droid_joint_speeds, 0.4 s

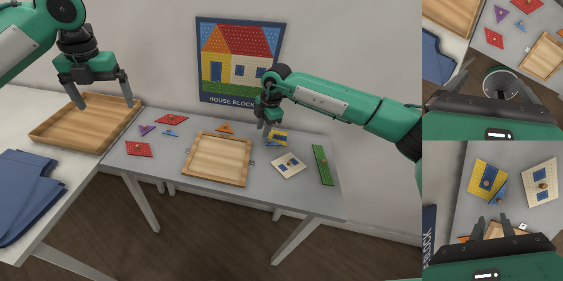R joints 80 40 -82 88 -98 91 -55, 654 -230 65, 0 0 -100, -97 -22 0, 36. L joints 88 44 -63 103 95 -115 60, 560 234 270, 0 0 -100, 0 -100 0, 110. Torso joints 523. Base. Camera 137 -5 556, 70 -4 -72, -6 -100 0

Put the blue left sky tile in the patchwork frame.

[-0.02, 0.21, 0.02, 0.10, 0.01, -0.01, -0.11, 0.67, 0.00, 0.00, 0.00, 0.00, 0.00, 0.00, 0.00, 0.00, 0.000, 0.000, 0.000, 0.000]
